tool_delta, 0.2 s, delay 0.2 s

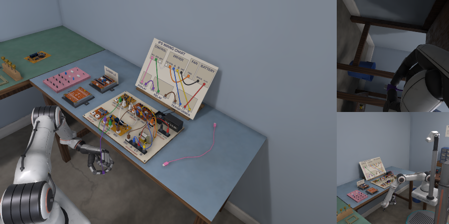R -235 1184 764, 38 47 -79, 92 -14 36, 0, tips 25 52 154, 26 80 156, 9 64 89, -14 60 80, -31 59 72. Base. Camera 1719, 7 66 74, 99 -11 0

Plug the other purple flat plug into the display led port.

R471475486470500481500t501513494i502488495m500500500r499501499l500500500 B500500500
